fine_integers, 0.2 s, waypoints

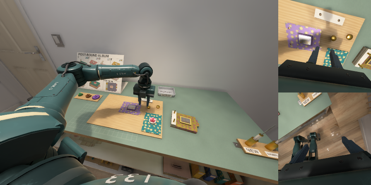R 304 -372 252, 0 0 -100, 0 -100 0, 110. L 478 218 71, 0 0 -100, 25 -97 0, 36. Base. Head 29 36. Camera 106 43 451, 71 39 -59, 49 -87 0
30360,-37239,25159,-31406,1,-3,11000,47814,21775,7107,31158,3982,-17,3573,0,0,0,5074,6287

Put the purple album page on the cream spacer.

30363,-37246,25149,-31415,3,2,11000,47152,26647,6762,31140,4233,-34,3574,-17,15,1,5068,6287
